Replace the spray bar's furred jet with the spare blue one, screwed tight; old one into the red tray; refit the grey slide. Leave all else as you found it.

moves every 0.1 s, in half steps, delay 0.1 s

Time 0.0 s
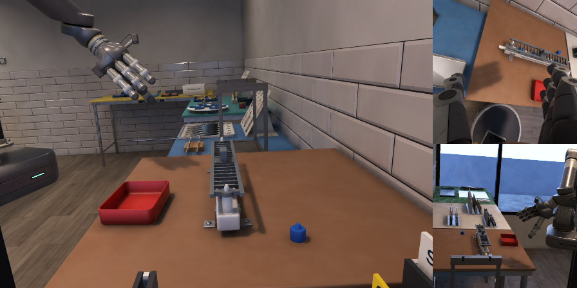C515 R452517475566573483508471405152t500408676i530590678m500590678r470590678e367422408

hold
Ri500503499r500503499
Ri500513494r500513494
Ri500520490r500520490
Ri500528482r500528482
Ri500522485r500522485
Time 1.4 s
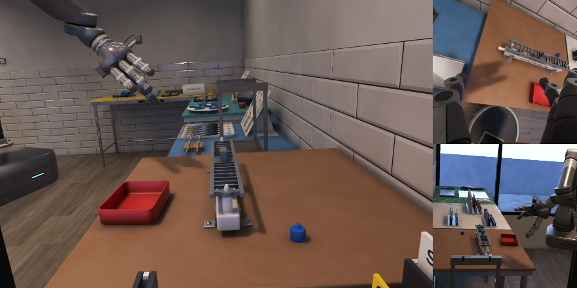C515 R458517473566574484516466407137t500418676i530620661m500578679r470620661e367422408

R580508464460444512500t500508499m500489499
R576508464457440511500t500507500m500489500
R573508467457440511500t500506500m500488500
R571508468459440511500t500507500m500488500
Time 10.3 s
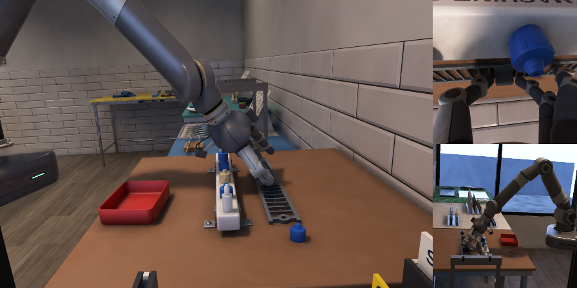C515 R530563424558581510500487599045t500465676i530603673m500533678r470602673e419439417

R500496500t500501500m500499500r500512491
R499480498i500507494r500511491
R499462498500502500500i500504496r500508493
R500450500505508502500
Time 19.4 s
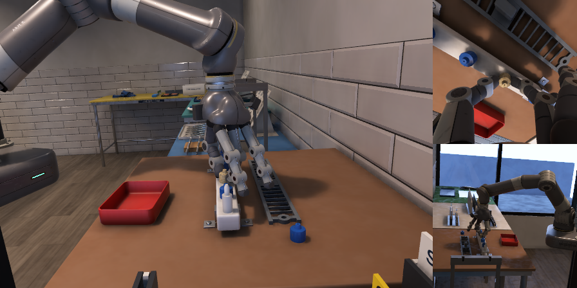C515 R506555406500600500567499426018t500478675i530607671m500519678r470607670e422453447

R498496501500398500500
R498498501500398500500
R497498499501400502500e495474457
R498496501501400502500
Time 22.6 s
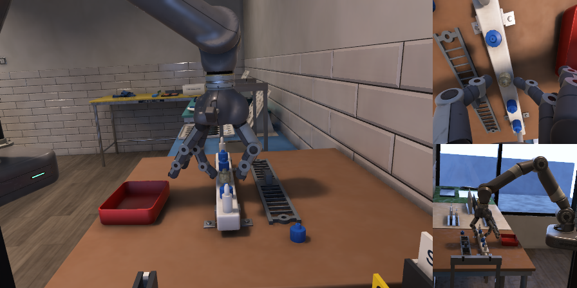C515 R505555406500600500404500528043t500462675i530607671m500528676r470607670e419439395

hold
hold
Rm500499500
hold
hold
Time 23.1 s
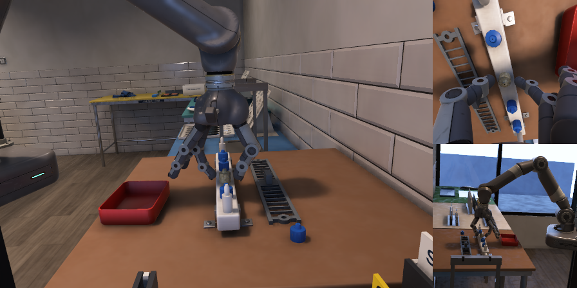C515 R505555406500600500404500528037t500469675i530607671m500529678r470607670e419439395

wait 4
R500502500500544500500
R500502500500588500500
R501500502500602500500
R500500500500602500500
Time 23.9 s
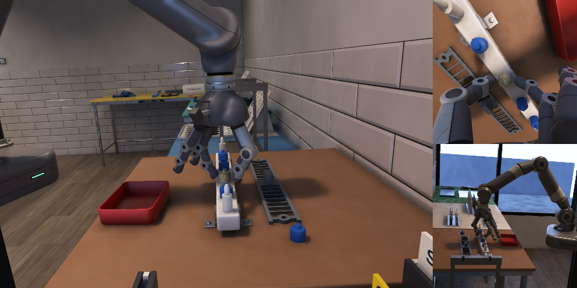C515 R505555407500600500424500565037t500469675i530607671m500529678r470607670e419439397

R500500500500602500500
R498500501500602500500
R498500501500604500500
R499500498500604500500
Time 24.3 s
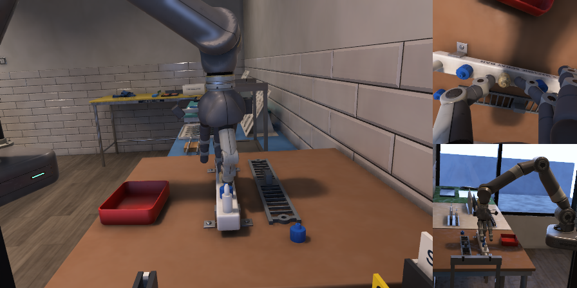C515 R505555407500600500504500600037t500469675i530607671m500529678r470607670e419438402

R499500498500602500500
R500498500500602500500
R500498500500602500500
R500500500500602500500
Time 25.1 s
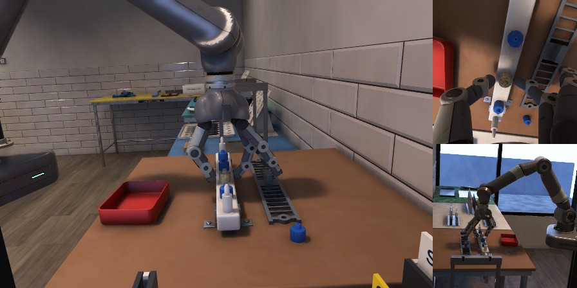C515 R505555407500600500600500494037t500469675i530607671m500529678r470607670e419439413

R501500497500602500500
R500500500500602500500
R501500502500602500500
R500500500500604500500
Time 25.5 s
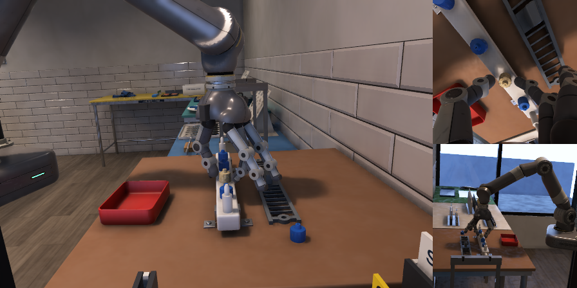C515 R505555407500600500573500432037t500469675i530607671m500529678r470607670e419439417

R499500498500604500500
R500500500500602500500e500510537
R500500500497602499500
R500500500498602501500
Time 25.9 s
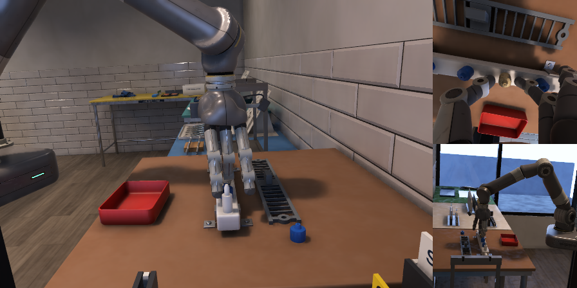C515 R505555407500600500493500400037t500469675i530607671m500529678r470607670e419442426

R498500501500602500500
R500500500499602498500
R500500500500602500500
R500500500500602500500
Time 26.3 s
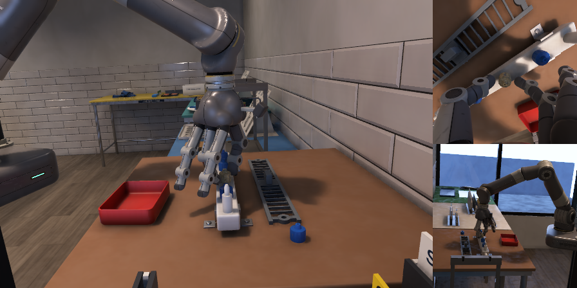C515 R505555407500600500424500435037t500469675i530607671m500529678r470607670e420445434

R499500498500602500500
R500500500500602500500
R500500500498602501500
R500502500498594501500
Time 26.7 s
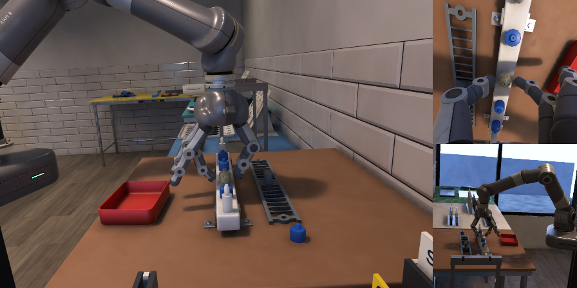C515 R505555407500600500400500509037t500469675i530607671m500529678r470607670e421450443

R500500500500558500500
R499500498500520500500
hold
hold
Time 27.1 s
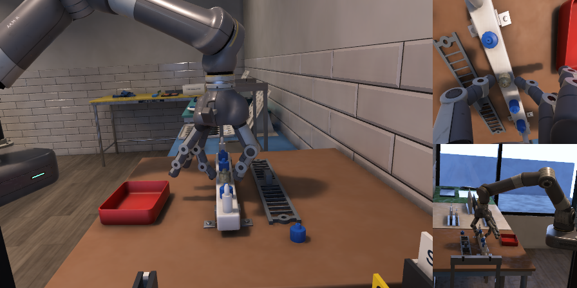C515 R505555406500600500406500535037t500469675i530607671m500529678r470607670e421453447

Rt500509500m500490500
Rt500510500m500483494
Rm500483494
Rt500506500m500483493
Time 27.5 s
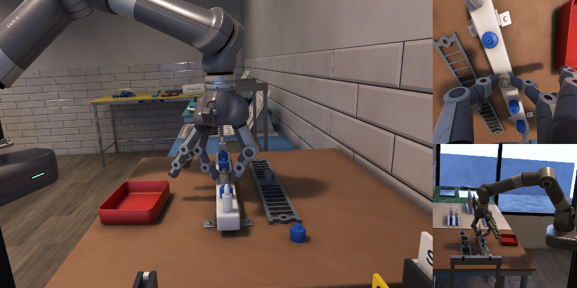C515 R505555406500600500406500535022t500475676i530607671m500520676r470607670e421453447

Rt500508500m500483493
Rt500512499
Rt500515498
Rt500517496
Rt500519494
Rt500519492
hold
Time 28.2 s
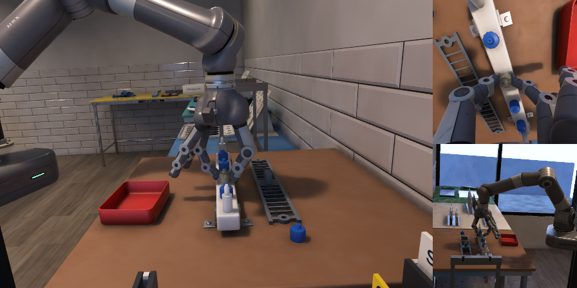C515 R506555406500600500406501534020t500479677i530607671m500522677r470607670e421453447

hold
R496500502501456502500
R496500502501410502500
R496500502501394502500
R494500502500394500500
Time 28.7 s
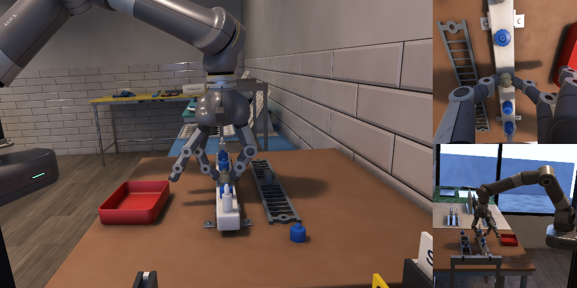C515 R506555406500600500400500492020t500479677i530607671m500522677r470607670e421448440

R496500500500394500500
R496500500501394502500
R496500500501394502500
R495500498500394500500
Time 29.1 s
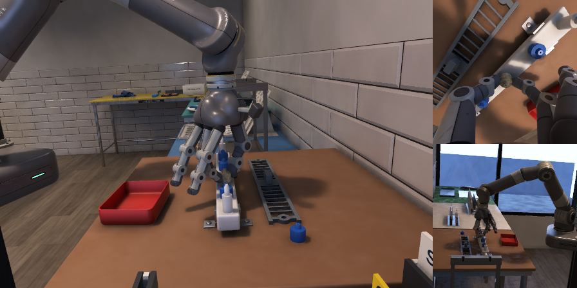C515 R506555407500600500430500429020t500480677i530607671m500522677r470607670e420444433

R497500497500392500500e497486467
R497500497501394502500
R497500497501394502500
R498500496500394500500
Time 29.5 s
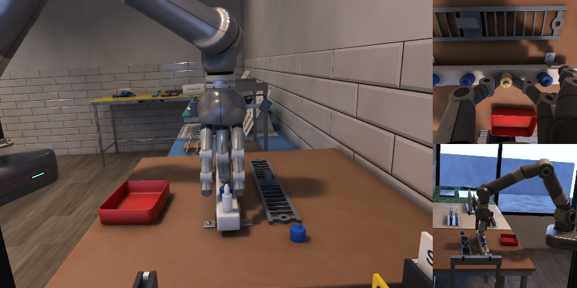C515 R506555407500600500513500401020t500480677i530607671m500523677r470607670e419441423

R498498496500394500500
R500498496500394500500
R501500497500394500500
R501500497500394500500
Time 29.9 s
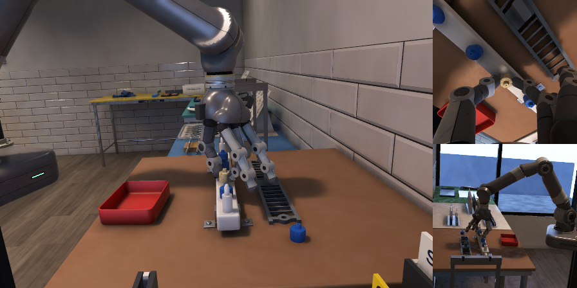C515 R505555407500600500581500441020t500480677i530607671m500523677r470607670e419439416

R503500497500394500500
R504500498500394500500
R504498498500394500500e500500480
R503500501500394500500
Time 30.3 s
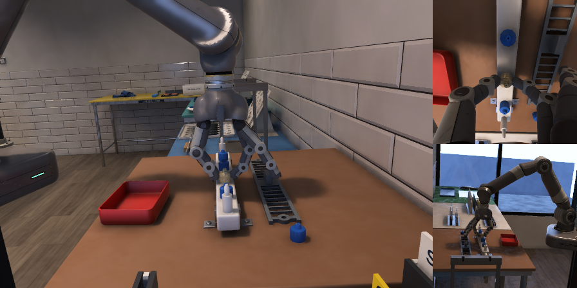C515 R505555406500600500598500518020t500480677i530607671m500523677r470607670e418438410

R503500501500394500500
R503498501501394502500
R503500503501394502500
R502500504500394500500
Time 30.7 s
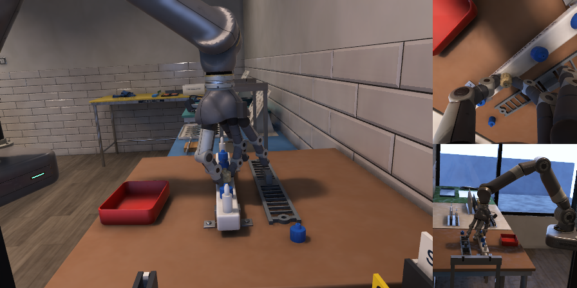C515 R505555406500600500555501583020t500480677i530607671m500523677r470607670e419438405

R502498504502394499500
R502500504502394499500
R500500506500392500500
R498500505500392500500
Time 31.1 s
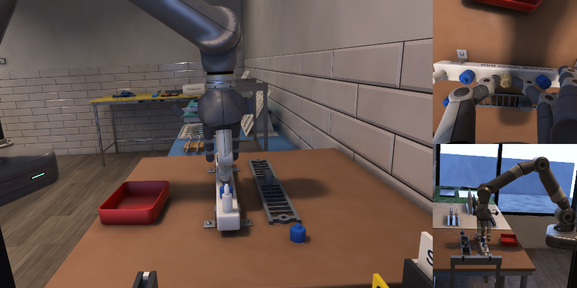C515 R506555406500600500478500597020t500480677i530607671m500523677r470607670e419438399

R498500505501394502500e502500484
R498500505501400502500
R498500505500428500500
R495500504500456500500
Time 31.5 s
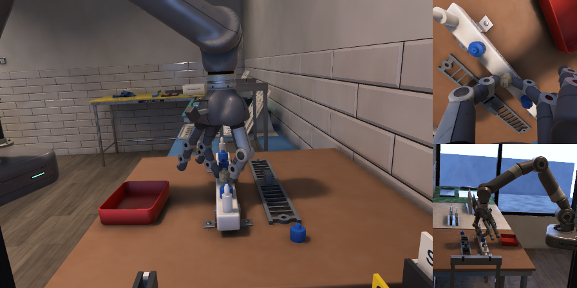C515 R506555406500600500417500555020t500480677i530607671m500523677r470607670e419439396

R495500504500468500500
R495500504501472502500
R495500504501472502500
R495500504501472502500e500506470
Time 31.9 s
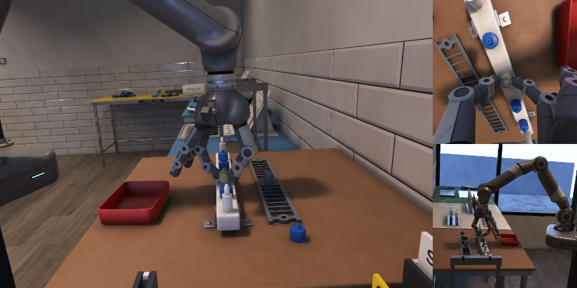C515 R506555406500600500406500533020t500480677i530607671m500523677r470607670e419439394

R495502504501472502500e502514438
R494500502500478500500e503514440
hold
hold
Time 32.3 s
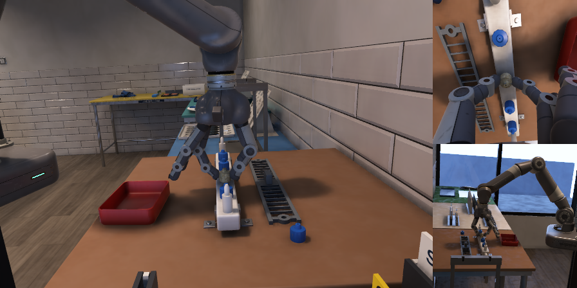C515 R506555406500600499401500516020t500480677i530607671m500522676r470607670e420441385

hold
Rt500487500m500507500
Rt500484499m500510500
Rt500486497m500510499
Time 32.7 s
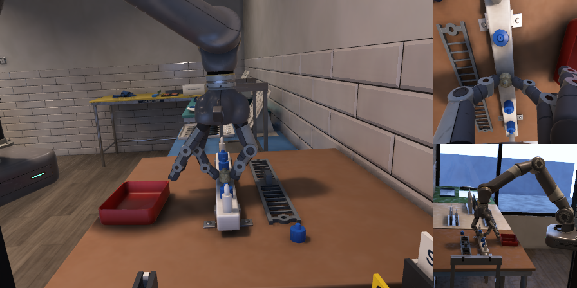C515 R505555407500600499401500516030t500473676i530607671m500526676r470607670e420441384

Rt500487498m500507500
Rt500498500m500500501
Rt500503501m500497502
hold
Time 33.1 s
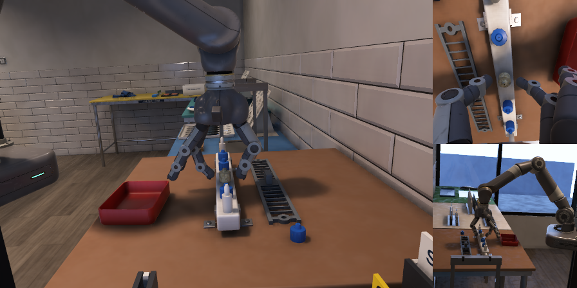C515 R505555407500600499401500516043t500464675i530607671m500531677r470607670e420441384

Rt500505501
hold
hold
hold
hold
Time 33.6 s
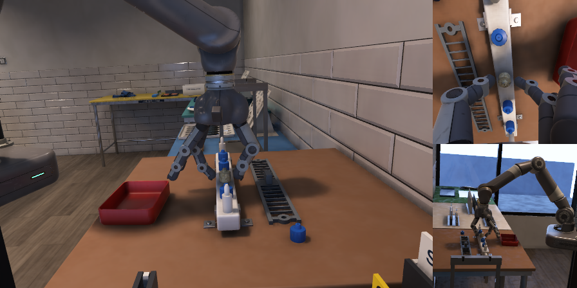C515 R505555407500600499401500516036t500469676i530607671m500529678r470607670e420441384

R500498500502544499500
R502498499502590499500
R501500502500604500500
R501500502500604500500
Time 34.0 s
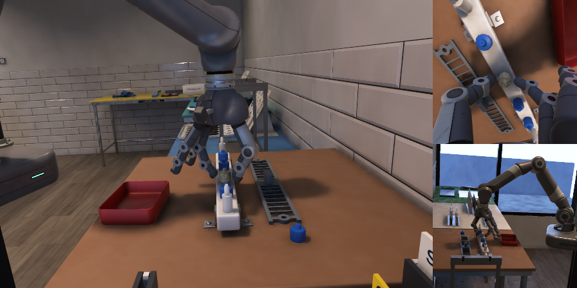C515 R505555407500600500423500564036t500469676i530607671m500529678r470607670e420440388

R500498500500606500500
R499498498500606500500
R499500498500604500500
R500500500500604500500
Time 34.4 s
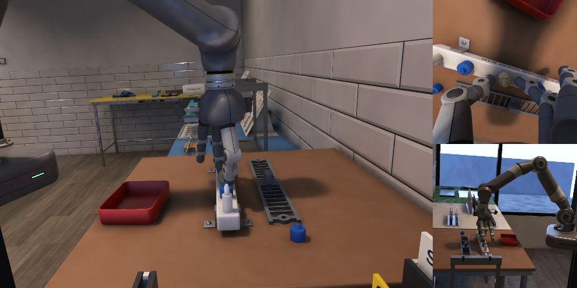C515 R505555407500600500494500600036t500469676i530607671m500529678r470607670e419439393

R500500500500606500500
R500500500500606500500
R500500500500604500500
R500500500500604500500
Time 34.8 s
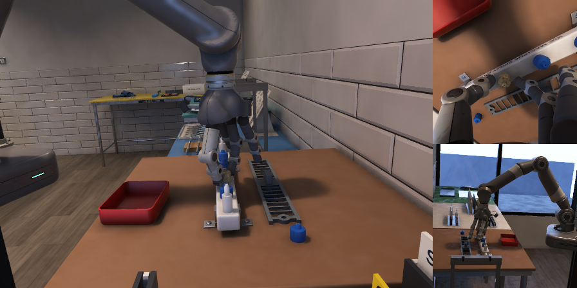C515 R506555407500600500568500573036t500469676i530607671m500529678r470607670e419438398

R500500500500604500500
R500500500500604500500
R500500500500604500500
R498498501500604500500
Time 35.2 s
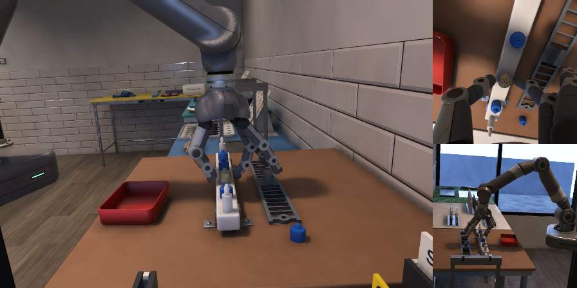C515 R506555407500600500600500501036t500469676i530607671m500529678r470607670e419438403

R498498501500604500500
R500500500500604500500
R500502500500604500500
R500500500500604500500
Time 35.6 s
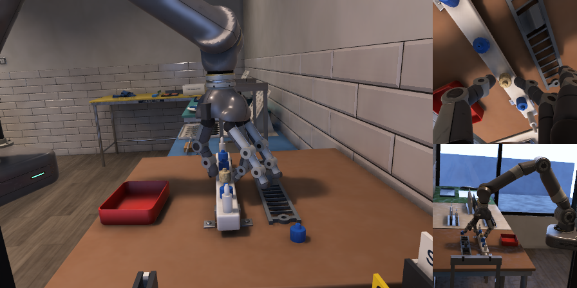C515 R506555407500600500570500429036t500469676i530607671m500529678r470607670e419438408

R500500500500606500500
R500500500500606500500
R500500500500604500500
R500500500500604500500
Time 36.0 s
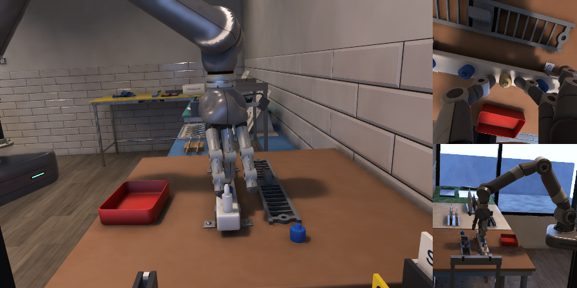C515 R506555407500600500506500400036t500469676i530607671m500529678r470607670e419439412

R500500500500604500500
R500500500498604501500
R500500500498604501500
R500500500500604500500
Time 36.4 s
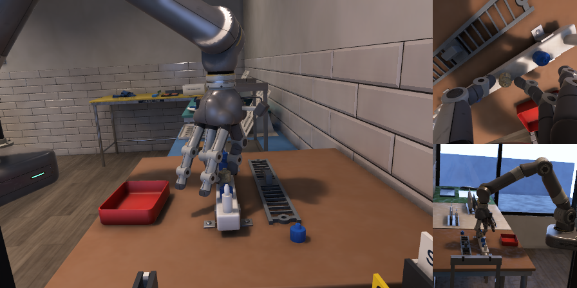C515 R506555407500600500425500434036t500469676i530607671m500529678r470607670e419440420

R499500498500604500500
R499500498498604501500
R500500500498604501500
R501500502500596500500
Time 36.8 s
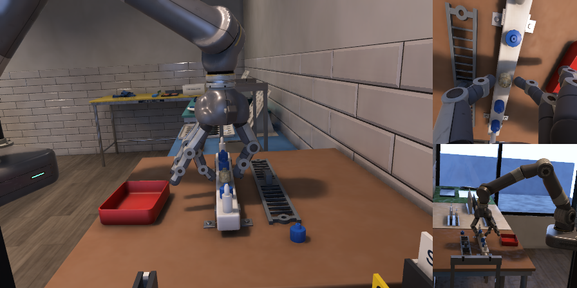C515 R505555407499600500400499508036t500469676i530607671m500529678r470607670e420442427

R500498500499560498500
R497500499500520500500
R499500498500502500500
hold
